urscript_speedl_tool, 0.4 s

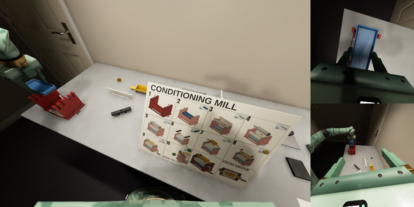R 64 -36 219, -85 29 45, 34 -35 87, 110. L -556 316 379, -26 96 10, 34 -1 94, 57. Base. Head 0 50. Camera 487, 0 77 64, 100 0 0

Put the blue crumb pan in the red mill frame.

speedl(in_tool([0.000, 0.000, 0.000, 0.00, 0.00, 0.00]), a=5) # right
rq_move(0) # right
speedl(in_tool([-0.016, 0.004, 0.005, -0.01, 0.00, 0.02]), a=5) # left
rq_move(146) # left
set_base([0.000, 0.000, 0.000])
set_head([0.00, 0.00])
